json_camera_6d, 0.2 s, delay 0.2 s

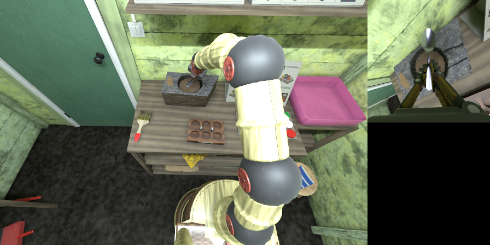R 66 -276 972, -4 -1 100, 77 63 3, 9. Base. Head 2 60. Camera 1718, 0 -50 -87
{"arm": {"position": [0.066, -0.276, 0.972], "rotation": [0.632, -0.775, 0.014, 0.774, 0.632, 0.034], "gripper": 0.009}, "base": [0.000, 0.000, 0.000], "head": [0.030, 1.040]}

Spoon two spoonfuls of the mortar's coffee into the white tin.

{"arm": {"position": [0.073, -0.288, 0.966], "rotation": [0.859, -0.501, -0.101, 0.511, 0.842, 0.173], "gripper": 0.000}, "base": [0.000, 0.000, 0.000], "head": [0.030, 1.040]}
